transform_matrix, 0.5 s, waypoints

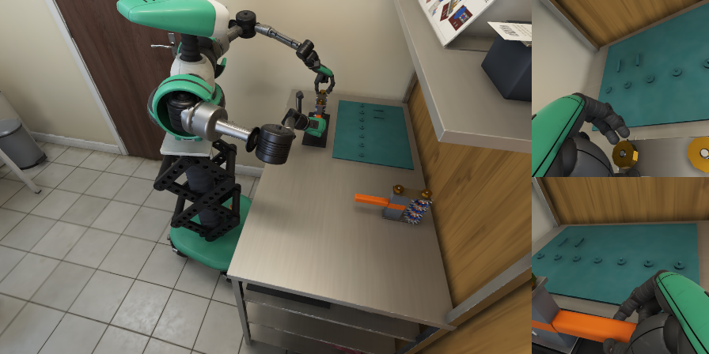R 524 67 88, 18 70 -69, 97 -25 -1, 9, tips 16 30 124, 16 64 126, 7 45 63, -10 43 56, -22 42 51. L 572 244 164, 0 -1 -100, -98 -21 1, 36, tips 15 -21 124, 23 -72 125, 6 -73 125, -10 -40 66, -21 -39 59. Base. Camera 261 -956 815, 2 70 -71, 100 -4 -1
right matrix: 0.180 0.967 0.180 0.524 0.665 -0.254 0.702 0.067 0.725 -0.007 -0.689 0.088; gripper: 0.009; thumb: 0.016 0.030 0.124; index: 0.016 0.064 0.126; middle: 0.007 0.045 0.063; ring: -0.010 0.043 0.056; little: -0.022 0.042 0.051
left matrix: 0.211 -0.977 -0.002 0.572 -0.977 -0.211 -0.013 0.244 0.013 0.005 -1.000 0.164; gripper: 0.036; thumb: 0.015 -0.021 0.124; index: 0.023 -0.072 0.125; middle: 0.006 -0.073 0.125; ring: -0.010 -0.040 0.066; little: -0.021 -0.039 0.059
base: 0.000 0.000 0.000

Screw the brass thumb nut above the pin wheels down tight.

right matrix: 0.179 0.967 0.179 0.525 0.665 -0.254 0.703 0.067 0.725 -0.007 -0.688 0.088; gripper: 0.000; thumb: 0.017 0.047 0.119; index: 0.018 0.048 0.120; ring: -0.011 0.043 0.055; little: -0.021 0.041 0.052
left matrix: 0.969 -0.248 -0.002 0.574 -0.248 -0.969 -0.011 0.245 0.001 0.012 -1.000 0.162; index: 0.023 -0.073 0.125; middle: 0.006 -0.072 0.125
